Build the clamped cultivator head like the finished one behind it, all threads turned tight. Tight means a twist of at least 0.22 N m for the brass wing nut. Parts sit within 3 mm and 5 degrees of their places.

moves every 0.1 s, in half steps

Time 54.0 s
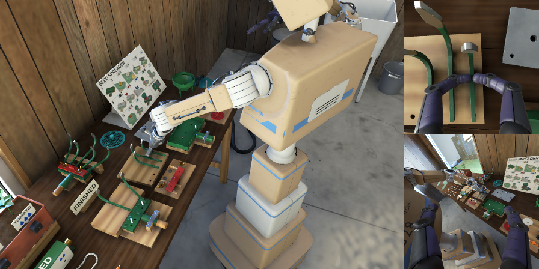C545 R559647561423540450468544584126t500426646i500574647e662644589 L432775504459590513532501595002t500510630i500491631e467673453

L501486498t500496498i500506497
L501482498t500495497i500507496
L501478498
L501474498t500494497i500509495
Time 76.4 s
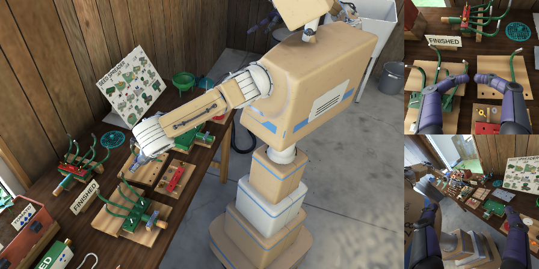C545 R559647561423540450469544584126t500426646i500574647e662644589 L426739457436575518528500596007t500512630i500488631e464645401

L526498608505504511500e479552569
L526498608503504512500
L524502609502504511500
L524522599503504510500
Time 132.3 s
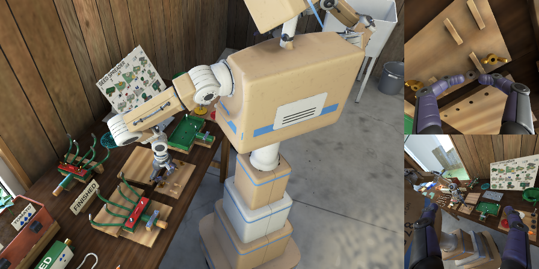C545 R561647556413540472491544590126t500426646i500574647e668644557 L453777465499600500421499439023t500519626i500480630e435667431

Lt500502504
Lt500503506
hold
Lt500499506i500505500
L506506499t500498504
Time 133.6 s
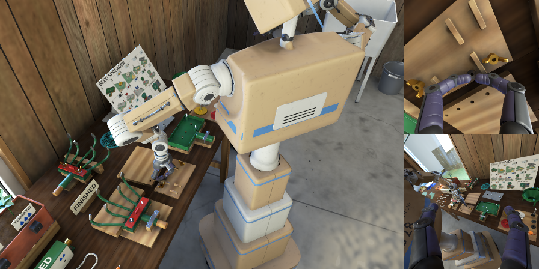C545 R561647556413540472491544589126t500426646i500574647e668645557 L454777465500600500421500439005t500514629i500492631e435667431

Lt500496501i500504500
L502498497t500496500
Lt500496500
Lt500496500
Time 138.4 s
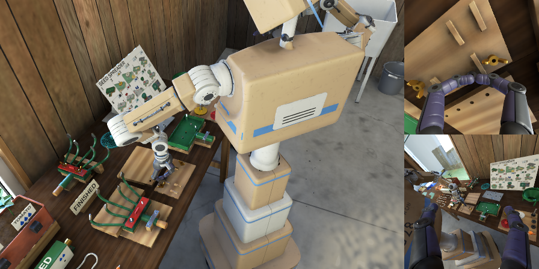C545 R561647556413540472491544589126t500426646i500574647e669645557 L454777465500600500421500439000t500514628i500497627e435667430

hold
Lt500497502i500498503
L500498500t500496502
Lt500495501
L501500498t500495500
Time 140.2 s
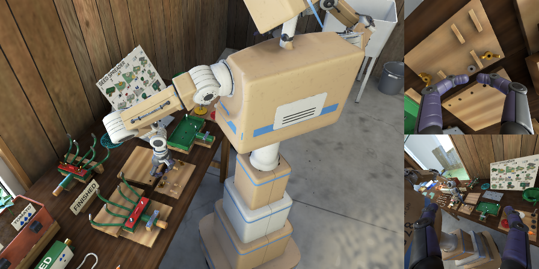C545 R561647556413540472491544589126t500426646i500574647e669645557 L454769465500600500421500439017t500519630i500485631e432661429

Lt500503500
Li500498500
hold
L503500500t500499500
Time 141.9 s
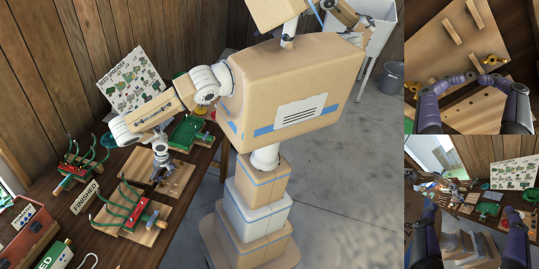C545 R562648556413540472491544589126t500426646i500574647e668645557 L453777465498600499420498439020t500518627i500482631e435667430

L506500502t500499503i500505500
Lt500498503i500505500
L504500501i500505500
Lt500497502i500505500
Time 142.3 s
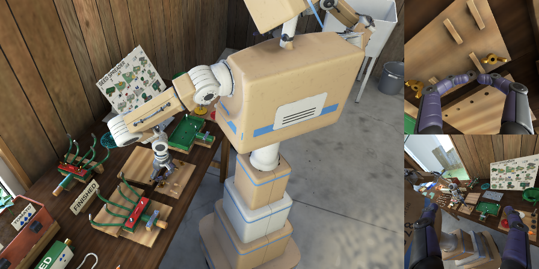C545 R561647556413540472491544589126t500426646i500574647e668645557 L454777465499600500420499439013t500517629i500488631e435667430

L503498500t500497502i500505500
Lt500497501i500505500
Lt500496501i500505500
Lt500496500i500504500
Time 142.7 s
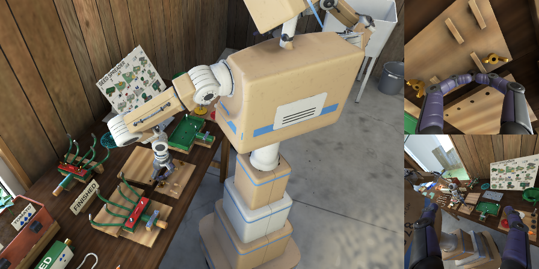C545 R561648556413540472491544589126t500426646i500574647e668645557 L454777465499600500420500439004t500514630i500493631e435667430

Lt500496500
Lt500495500
L501498498t500495500
Lt500495500
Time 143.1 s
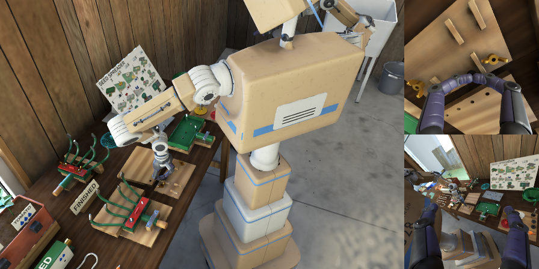C545 R561647556413540472491544589126t500426646i500574647e669645557 L454777465500600500420500439000t500509631i500495631e435667430

L503500500t500499499i500503498
Lt500499498i500505497
L501500498t500499498
hold
L501500498
hold
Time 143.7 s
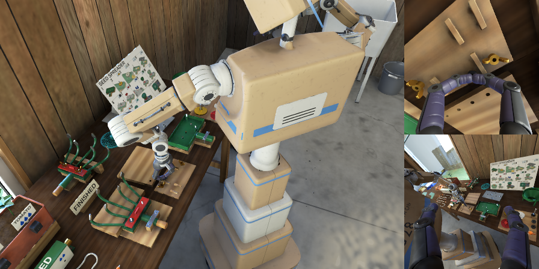C545 R561647556413540472491544589126t500426646i500574647e669645557 L454777465499600500420499439000t500508629i500495631e435667430

L501500498
hold
Lt500499499i500503498
hold
L501496498
L504490498500506500500t500503500i500498499
L505484496500514500500t500509501i500489500
L505486496500524500500t500513501i500484500
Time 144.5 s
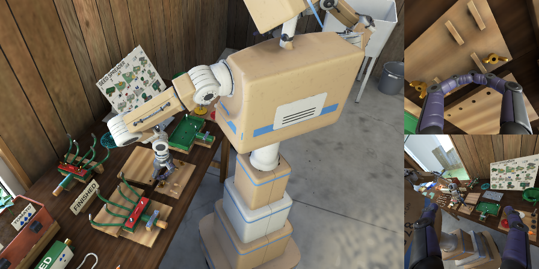C545 R561647556413540472491544589126t500426646i500574647e668645557 L455776465499600500418499443002t500512630i500493630e435666430

L507490498500530500500
L507496498500536500500
L507496498501538498500
L510498497501538498500t500500499i500499500
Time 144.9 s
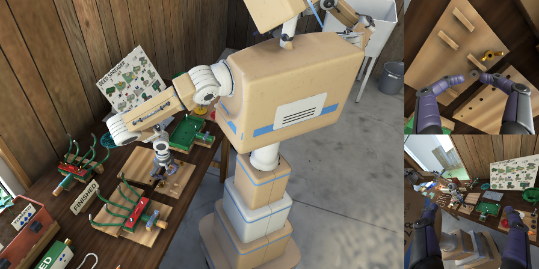C545 R561648556413540472491544589126t500426646i500574647e668645557 L456775465500600500407500464026t500522630i500480630e434666430

L510498497500538500500
L508498496500536500500t500499500
L508496496500536500500
L508496496500538500500
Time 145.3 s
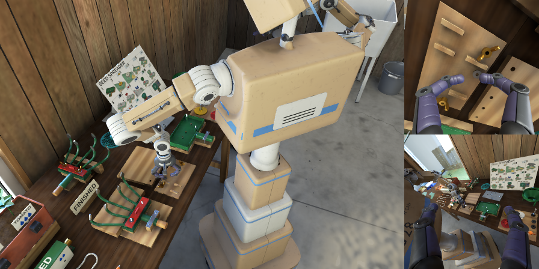C545 R561647556413540472491544589126t500426646i500574647e669645557 L457775464500600500400500490025t500521630i500479630e434666430

L510498497500538500500
L507498498500534500500
L507498498500528500500
L505500496500520500500
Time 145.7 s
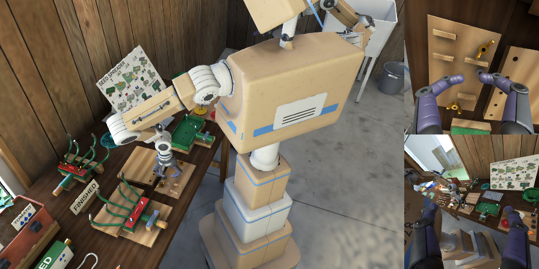C545 R561647556413540472491544589126t500426646i500574647e669645557 L458775464500600500401500515025t500521630i500479630e434666431

L505504496500514500500
L504504498500508500500
hold
hold
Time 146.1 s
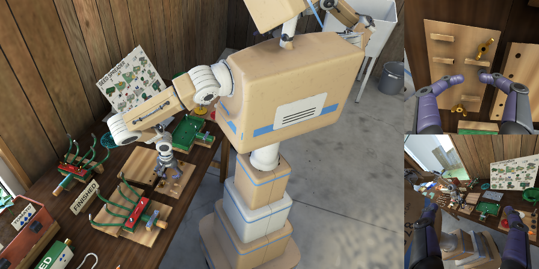C545 R561647556413540472491544589126t500426646i500574647e669645557 L459776464500600500402500522025t500521630i500479630e434666431

hold
L500502497
L500508497
L501510498
L503506500
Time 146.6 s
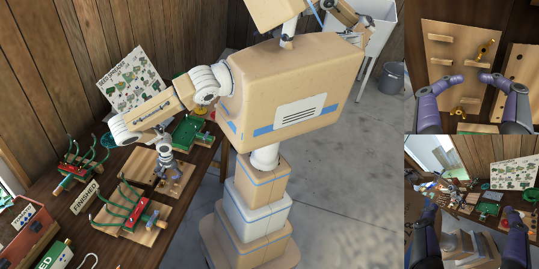C545 R561647556413540472491544589126t500426646i500574647e669645557 L459777464500600500402500522025t500521630i500479630e435667431

hold
hold
hold
L505498496
L511500495
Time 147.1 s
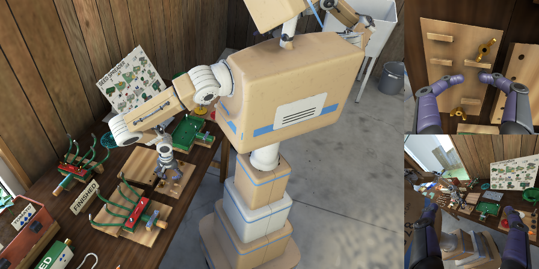C545 R561647556413540472491544589126t500426646i500574647e669645557 L459778464500600500402500522025t500521630i500479630e435668431

L516500495
L519498494
L521498495
L518498496
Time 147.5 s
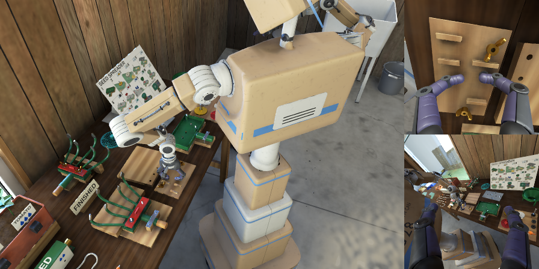C545 R561648556413540472491544589126t500426646i500574647e669645557 L463778463500600500402500522025t500521630i500479630e436669431

hold
hold
hold
hold
L493488500
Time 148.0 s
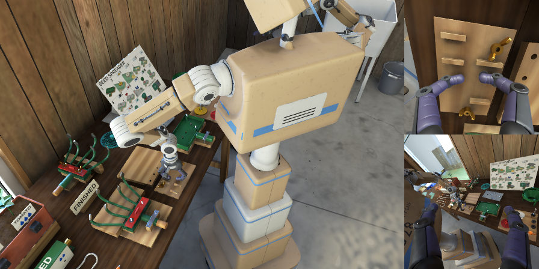C545 R561647556413540472491544589126t500426646i500574647e668645557 L464778463500600500402500522025t500521630i500479630e436669431

L482478501
L478476504
L478482504
L486490502
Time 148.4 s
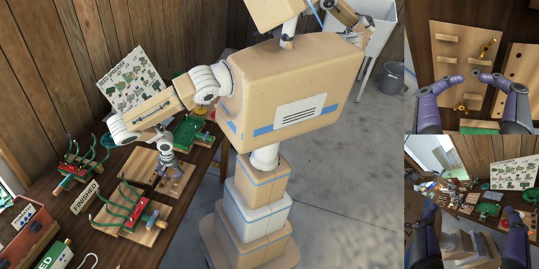C545 R561647556413540472491544589126t500426646i500574647e668645557 L460774464500600500402500522025t500521630i500479630e434666430

L494496501
hold
hold
L501498498500492500500
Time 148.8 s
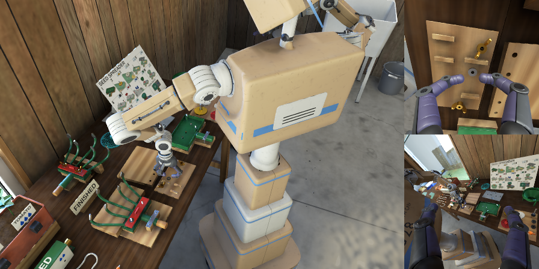C545 R561647556413540472491544589126t500426646i500574647e669645557 L459774464500600500402500521025t500521630i500479630e434665430

L500500500500486500500
L500510500500486500500
L500522500
L501522498
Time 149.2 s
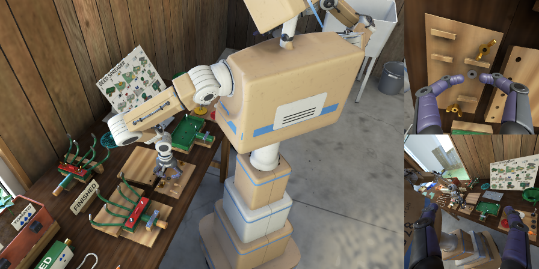C545 R561648556413540472491544589126t500426646i500574647e669645557 L459777464500600500401501514025t500521630i500479630e435667431

L501516498
L501508498
hold
hold
Lt500496500i500505500
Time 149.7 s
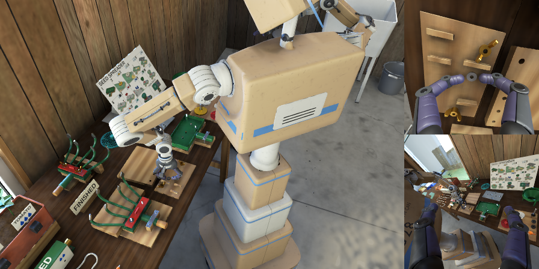C545 R561648556413540472491544589126t500426646i500574647e668645557 L458779464500600500401500514025t500521630i500479630e435668431

L501500498500498500500
hold
L502498497t500497501i500504501
L502498497i500504501
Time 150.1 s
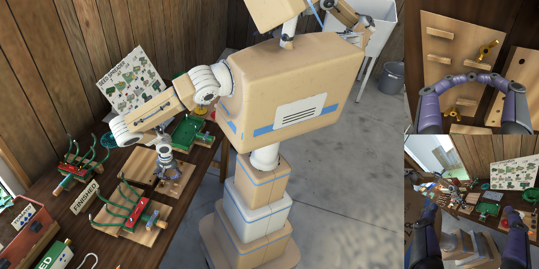C545 R561648556413540472491544589126t500426646i500574647e668645557 L458779464500600500401500513015t500516630i500485630e435668431

Lt500497500i500504500
Lt500497500i500505500
Lt500500499i500502499
Lt500498498i500505497
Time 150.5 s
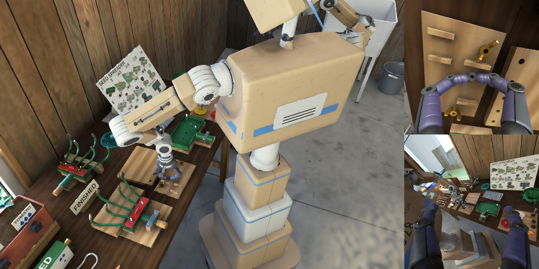C545 R561648556413540472491544589126t500426646i500574647e668645557 L459778464500600500401500513013t500516630i500486631e435668431

hold
Lt500497499i500505498
Lt500496499i500506498
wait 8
L501494498
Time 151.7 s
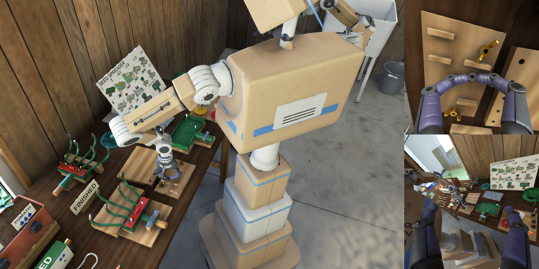C545 R561648556413540472491544589126t500426646i500574647e668645557 L459778464500600500401500513012t500516630i500487631e435668431

L501490498
L501486498
L501480498
L500474500
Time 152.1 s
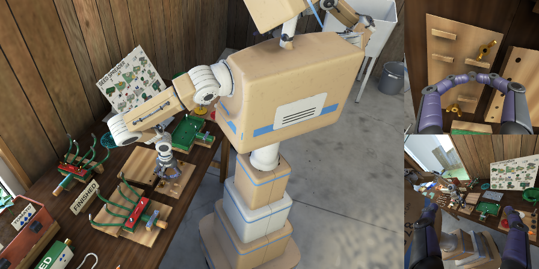C545 R561647556413540472491544589126t500426646i500574647e668645557 L459775464500600500401500513012t500516630i500487631e435667431

L500472500
L501480498
hold
L501498498
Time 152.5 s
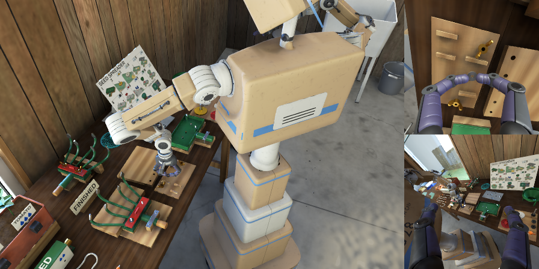C545 R561647556413540472491544589126t500426646i500574647e669645557 L458772464500600500401500513012t500516630i500487631e434665430

hold
hold
hold
L501472498
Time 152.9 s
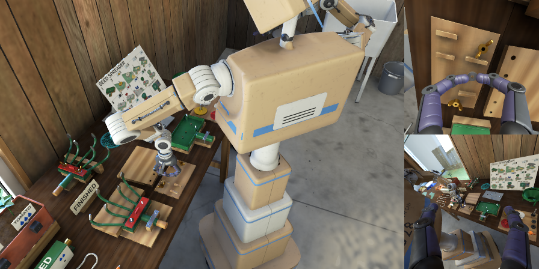C545 R561648556413540472491544589126t500426646i500574647e669645557 L459772464500600500401500513012t500516630i500487631e434665430

L501444498
L501420498
L501410498
L498402493500496500500
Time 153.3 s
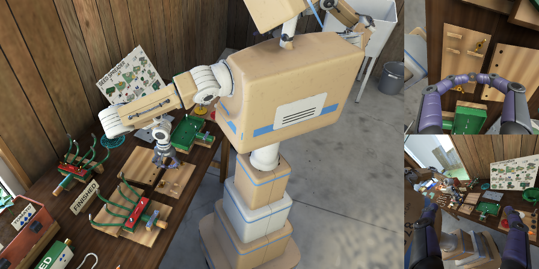C545 R561647556413540472491544589126t500426646i500574647e669645557 L458756464500600500401500513012t500516630i500487631e431656428

L490402480500490500500
L474422454500476500500
L462450430498462499500
L452474413498450499500
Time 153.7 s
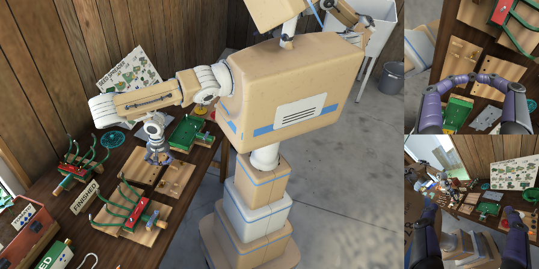C545 R561647556413540472491544589126t500426646i500574647e669645557 L452742454500600500400500492012t500516630i500487631e429639420

L447490410500448500500
L446496408500448500500
L447498410500450500500
L449508414502450501500
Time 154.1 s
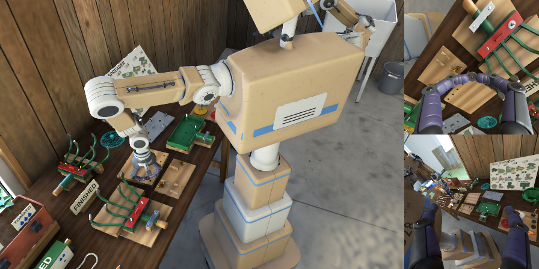C545 R561648556413540472491544589126t500426646i500574647e668645557 L441742435500600500410500457012t500516630i500487631e432622414

L454520420502454501500
L468540442500468500500
L485556469500484500500
L497558488
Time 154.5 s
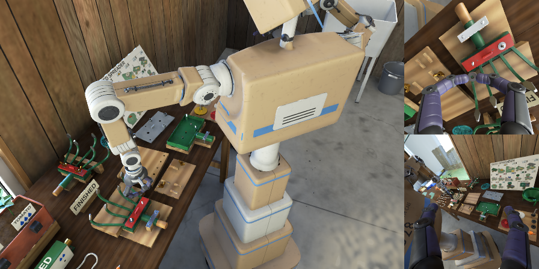C545 R561647556413540472491544589126t500426646i500574647e668645557 L435752425501600500420500439012t500516630i500487631e432625414

L500544497
L503522500
L503506500
hold
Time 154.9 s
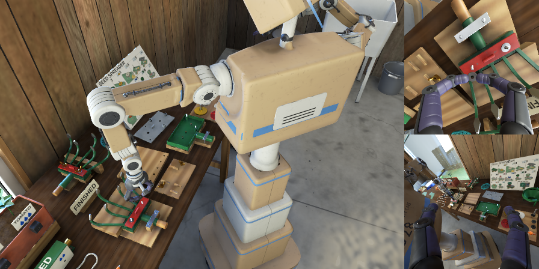C545 R561647556413540472491544589126t500426646i500574647e668645557 L435757425500600500420500439012t500516630i500487631e431631415

hold
L504506498
L505516496
L505520496
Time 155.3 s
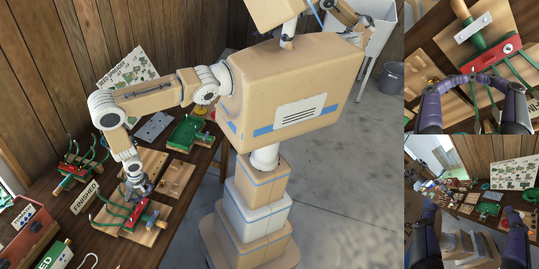C545 R561648556413540472491544589126t500426646i500574647e668645557 L435759425500600500420500439012t500516630i500487631e431633415

L505518496
L502514497
L501510498
L503504500
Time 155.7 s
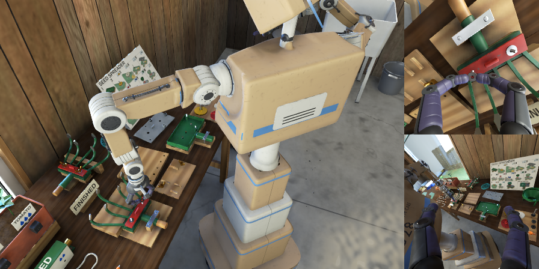C545 R561647556413540472491544589126t500426646i500574647e668645557 L436762425500600500420500440012t500516630i500487631e431636416

hold
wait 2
L501500498
L501502498
L503504500
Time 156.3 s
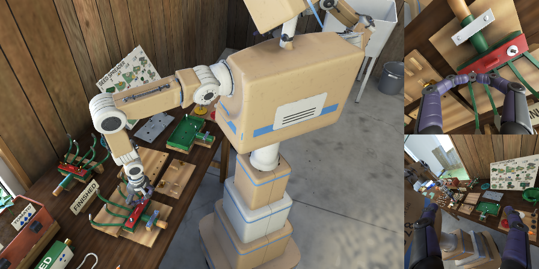C545 R561647556413540472491544589126t500426646i500574647e668645557 L435763425500600500420500439012t500516630i500487631e431637416

L503506500
L503508500
L503508500
L503508500
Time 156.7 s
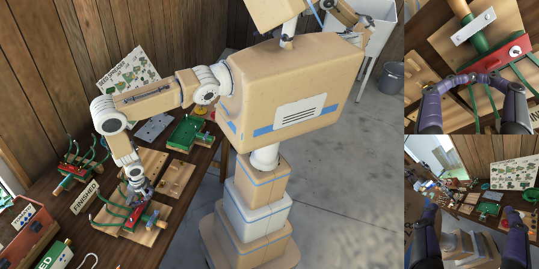C545 R561647556413540472491544589126t500426646i500574647e668645557 L435765425500600500420500439012t500516630i500487631e431639416

L501508498
L504506498
L504504498
L501502498
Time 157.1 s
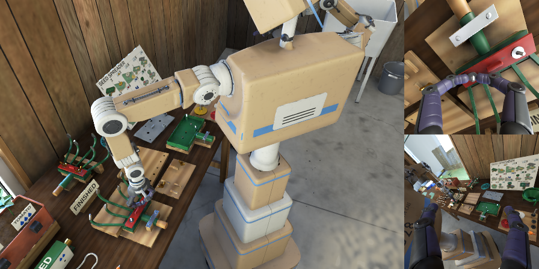C545 R561647556413540472491544589126t500426646i500574647e668645557 L436767425500600500420500439011t500516630i500487631e431641417

L501500498
L503502500
L503504500
L501504498
L501498498
hold
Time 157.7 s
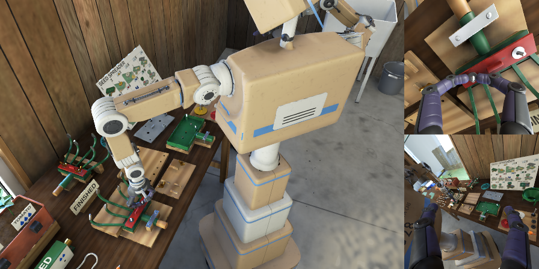C545 R561648556413540472491544589126t500426646i500574647e668645557 L436767425500600500420500439012t500516630i500487630e431641417

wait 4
Lt500498499i500503499
Lt500501500i500501500
Lt500502500i500498500
Lt500505500i500495500
hold
Lt500502500i500495500
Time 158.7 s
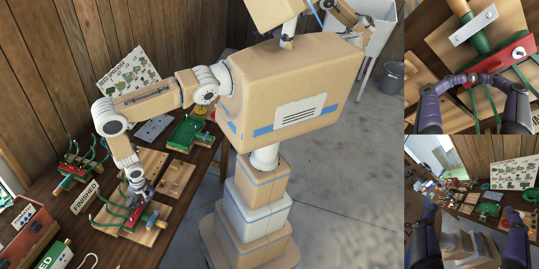C545 R561647556413540472491544589126t500426646i500574647e668645557 L435767425500600500420500439020t500520630i500483630e431641417

hold
hold
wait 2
L503472500t500501500i500499500
L503444500
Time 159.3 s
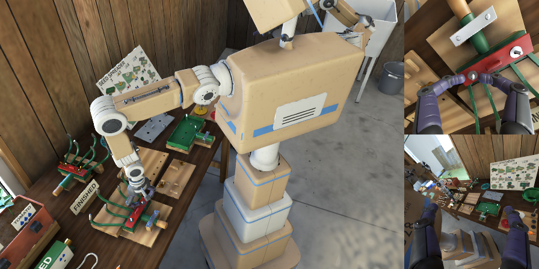C545 R561647556413540472491544589126t500426646i500574647e668645557 L435764425500600500420500439023t500520630i500481631e431639416

L503420500
L503412502
L507410520500506500500
L515420543500514500500
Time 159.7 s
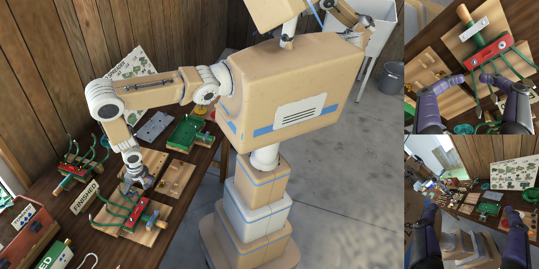C545 R561647556413540472491544590126t500426646i500574647e668645557 L436747427499600500419499442024t500521630i500480631e432623414

L524448569500524500500
L532476588500530500500
L534494596501532498500
L533498598501534498500
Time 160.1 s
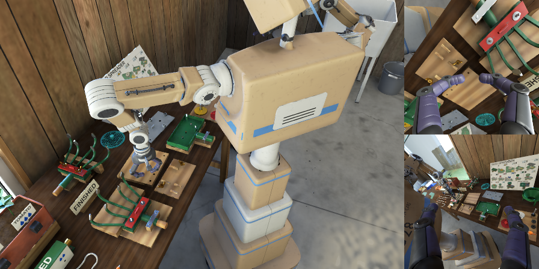C545 R561648556413540472491544589126t500426646i500574647e668645557 L442742446500600500408500460024t500521630i500480631e431624415

L534500599500534500500
L534498596500534500500
L533498594500532500500
L531498587499530502500
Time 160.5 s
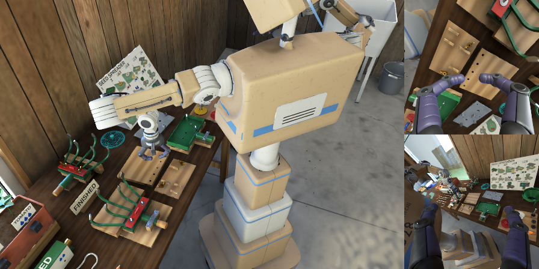C545 R561647556413540472491544590126t500426646i500574647e668645557 L449742466500600501402500483024t500521630i500480631e429641422

L528498577499526502500
L521498560499520502500
L512498534500512500500
hold
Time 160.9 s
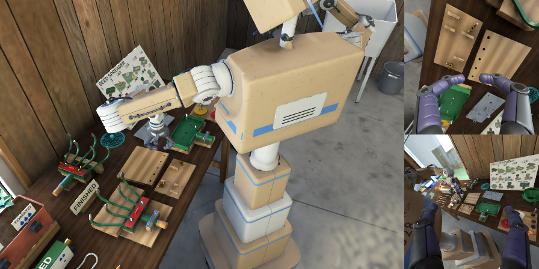C545 R561648556413540472491544589126t500426646i500574647e669645557 L452742477500600500400500495024t500521630i500480631e429654433

hold
hold
hold
hold
B500496500
